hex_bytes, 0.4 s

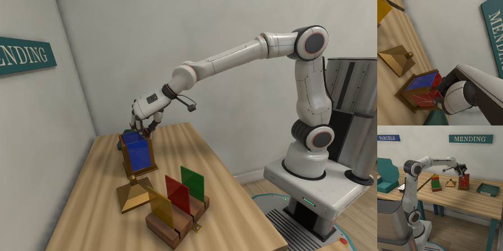R -196 308 660, -29 88 38, -87 -9 -48, 0, tips 21 57 176, 34 76 178, 9 77 178, -14 57 86, -30 57 77. Camera 473, -2 40 92, 100 5 0

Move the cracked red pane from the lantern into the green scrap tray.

697838556800800800FFF8008008008008008008008008007F78097C97F58127D6
